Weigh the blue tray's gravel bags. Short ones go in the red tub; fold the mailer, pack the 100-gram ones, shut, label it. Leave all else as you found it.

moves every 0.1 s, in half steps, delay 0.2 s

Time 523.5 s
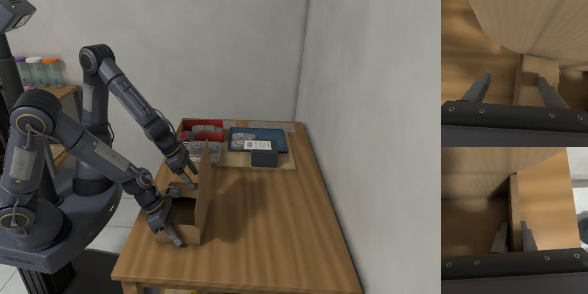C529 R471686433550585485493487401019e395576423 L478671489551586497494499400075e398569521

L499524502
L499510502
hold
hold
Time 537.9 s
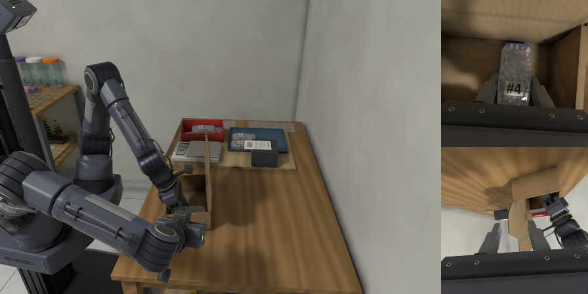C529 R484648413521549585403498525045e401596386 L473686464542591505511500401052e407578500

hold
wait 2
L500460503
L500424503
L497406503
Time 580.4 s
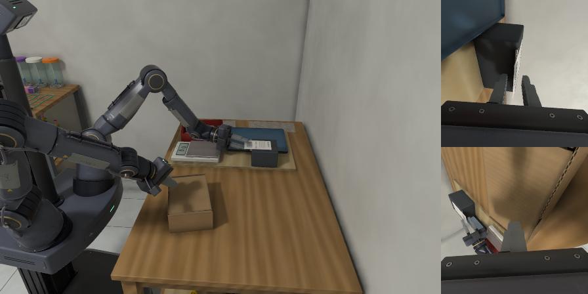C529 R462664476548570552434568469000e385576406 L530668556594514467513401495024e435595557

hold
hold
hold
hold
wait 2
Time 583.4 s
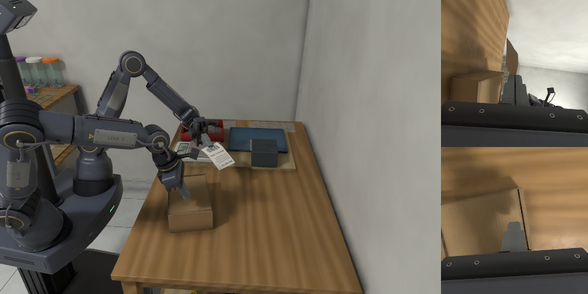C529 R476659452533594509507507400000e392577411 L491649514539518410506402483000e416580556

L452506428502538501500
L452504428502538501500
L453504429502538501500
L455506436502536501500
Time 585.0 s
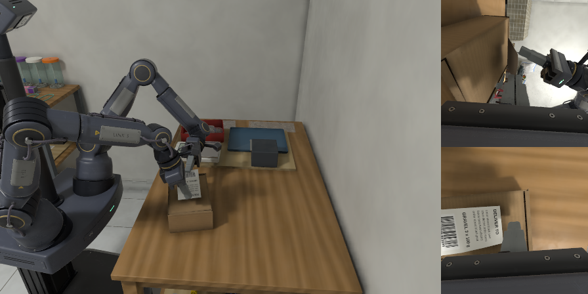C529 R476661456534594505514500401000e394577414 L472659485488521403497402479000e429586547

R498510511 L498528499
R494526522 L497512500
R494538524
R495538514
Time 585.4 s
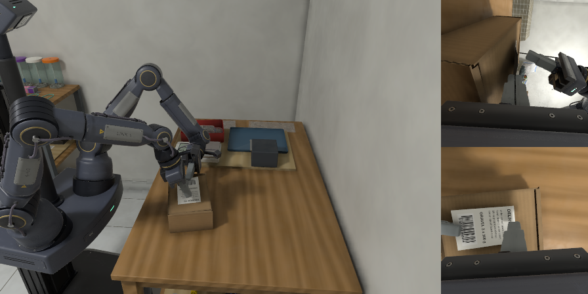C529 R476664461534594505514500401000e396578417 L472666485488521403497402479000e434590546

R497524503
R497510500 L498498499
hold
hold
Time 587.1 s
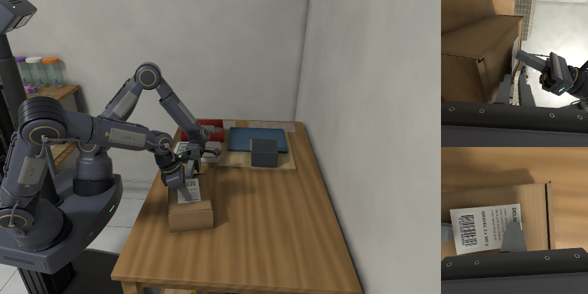C529 R475670464534594505514500401000e399579420 L472666490488524404497403476012e432589547

L497518516521500497500
L498514506513500501500
hold
L498508506503500500500
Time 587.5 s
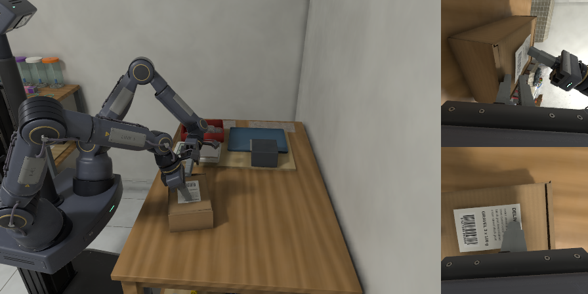C529 R475670464534594505514500401000e399579420 L471668496489540409495408461011e427584547

hold
hold
R495506512
R493506529
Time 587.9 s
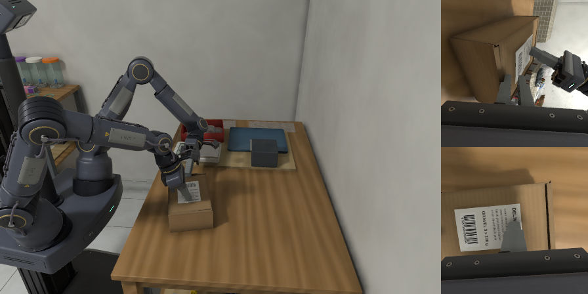C529 R475670464534594505514501401000e399579420 L471668496489541409494409460010e427584547

R492506546
R490506550
R490506550 L498508496
R490506550
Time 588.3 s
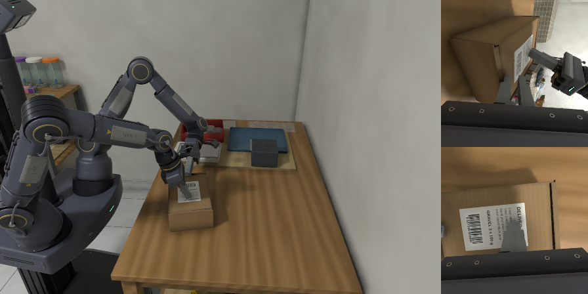C529 R475670468534594504514499401000e400579423 L471668497490541409495409459011e426584548

R490506550
R492506549
R490506550e514510520
R490506547
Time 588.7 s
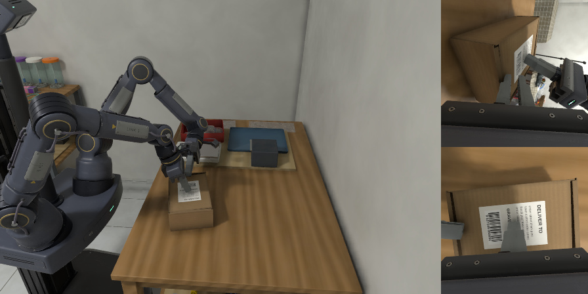C529 R473670477534594503513499401000e402580428 L471668498490541410495409459011e426584548

R493506526
hold
hold
hold
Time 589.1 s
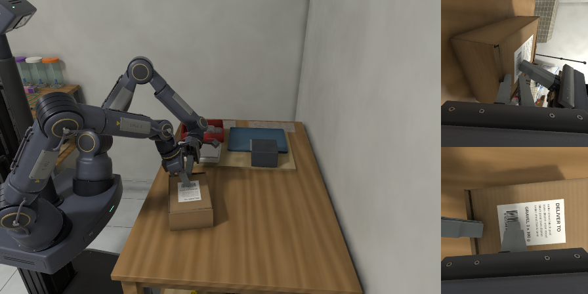C529 R472670485534594504514499401000e403581432 L471668498490542410495409459011e426584548

R495476496503500500510 L495484496503502500503
R496448483502500501518 L492460501503502500518
R493434451 L481444521500500500500
R491446423500500500534 L473448546500500500535
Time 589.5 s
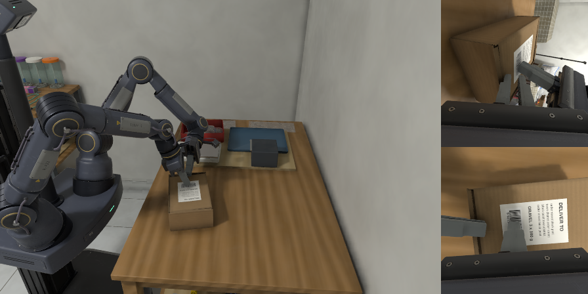C529 R472669486534594504514500401000e403581432 L471667498489542410495409458012e425583547

R490452409 L468454557
R490456406500500500527 L466458563500500500530
R490454403 L463460566
R490456403500500500518 L467462562
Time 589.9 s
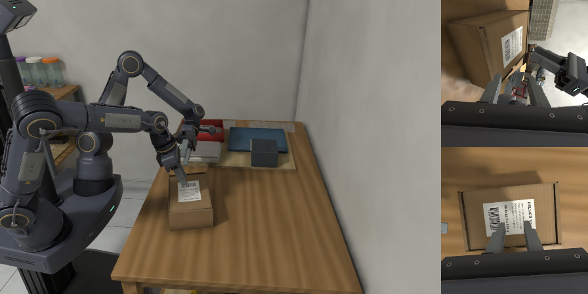C529 R471657471534594505514500401034e394576421 L466656506489543410495410458047e415578551

R491456401 L477474538
R491460410
R492474442 L498500499
R496490480
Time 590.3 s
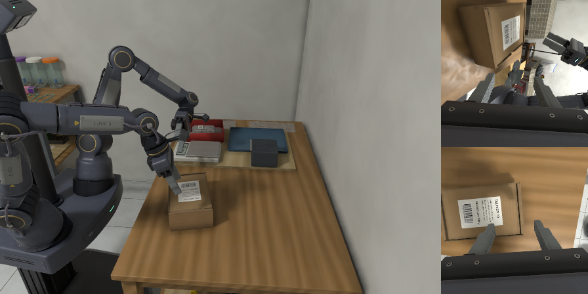C529 R469647451534594505514500401066e383573410 L460649518489543410495410458066e407575555

hold
hold
R498500499
hold
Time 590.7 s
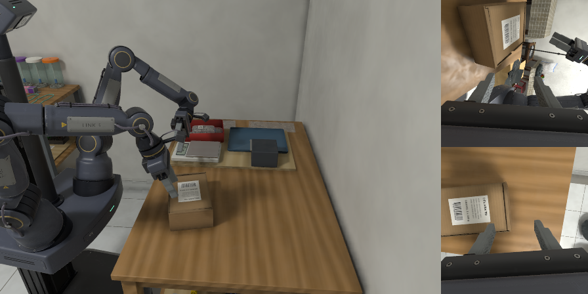C529 R468644444534594505514500401066e379573408 L460649518489543410495409458066e407575555

hold
R500500497
hold
hold
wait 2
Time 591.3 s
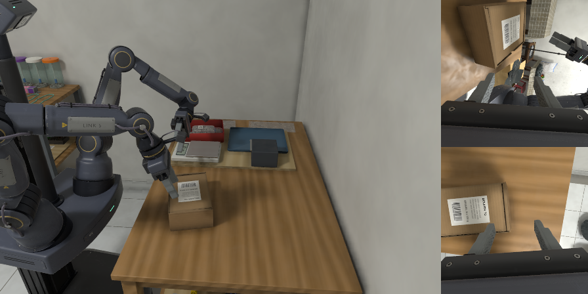C529 R468644443534594505514500401066e379573408 L460649518489543410495409458066e407575555

hold
hold
hold
hold
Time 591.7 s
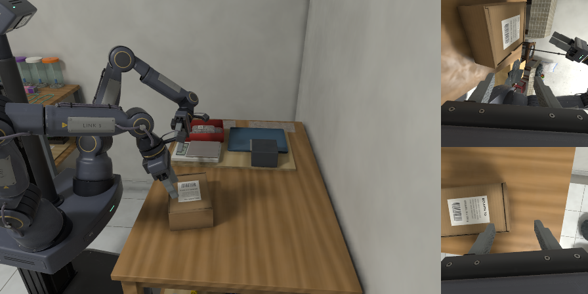C529 R468644443534594505514500401066e379573408 L460649518489543410495409458066e407575555

hold
hold
hold
hold
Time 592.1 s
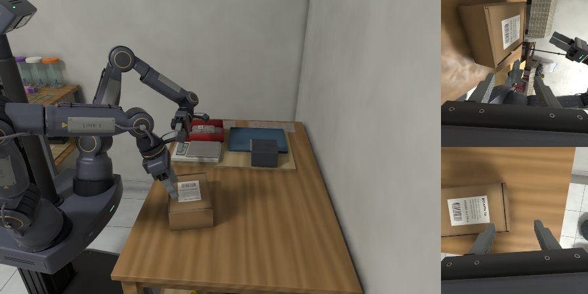C529 R468644443534594505514500401066e379573408 L460649518489543410495409458066e407575555

done
